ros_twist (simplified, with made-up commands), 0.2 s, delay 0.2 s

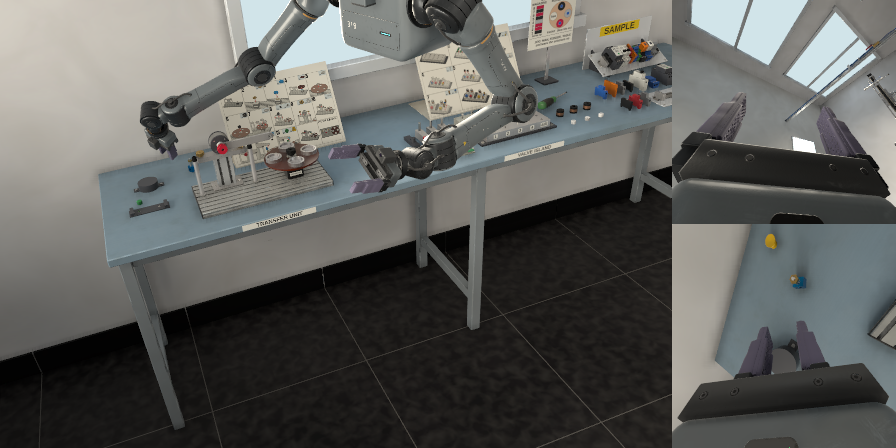R 465 -652 935, -26 -43 -87, -32 88 -34, 34. L 423 289 1199, 96 -6 28, 18 90 -40, 94. Base. Camera 1165 1289 1871, -48 -69 -55, -78 62 -9

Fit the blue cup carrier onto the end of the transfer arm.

right_twist: {linear: {x: 0.000, y: 0.000, z: 0.000}, angular: {x: 0.00, y: 0.00, z: 0.00}}
right_gripper: {position: 0.034}
left_twist: {linear: {x: 0.000, y: 0.000, z: 0.000}, angular: {x: 0.00, y: 0.00, z: 0.00}}
left_gripper: {position: 0.094}
cmd_vel: {linear: {x: -0.042, y: -0.148}, angular: {z: -0.09}}
